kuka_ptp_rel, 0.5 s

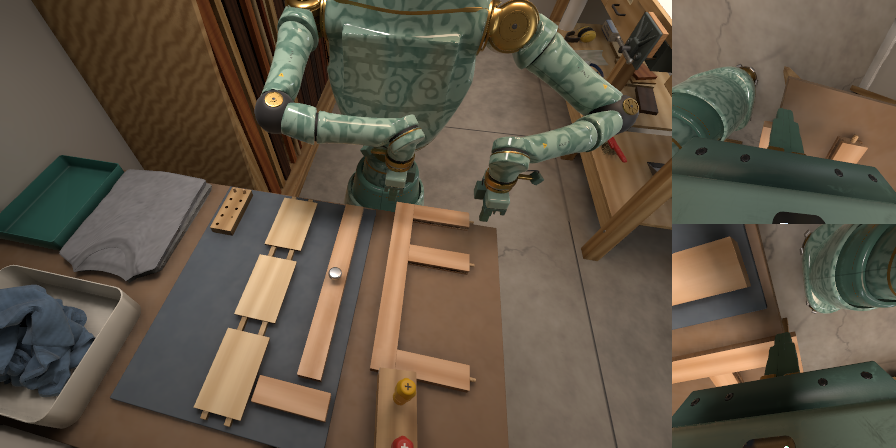R joints 83 4 -100 104 105 -102 43, 337 48 861, 0 -2 -100, -100 -3 0, 0. L joints 34 64 -49 130 95 -113 7, 338 292 843, 1 4 -100, 100 5 1, 0. Torso joints 316. Base. Camera 968 73 1569, -57 -17 -80, -25 97 -3

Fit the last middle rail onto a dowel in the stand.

R: PTP_REL {A1 -0.05, A2 -0.02, A3 0.03, A4 -0.19, A5 0.03, A6 0.01, A7 -0.17}
L: PTP_REL {A1 0.03, A2 -0.07, A3 0.01, A4 -0.19, A5 0.03, A6 0.01, A7 -0.14}
SET_base({forward 22.5, left -9.1, turn_left 2.59})
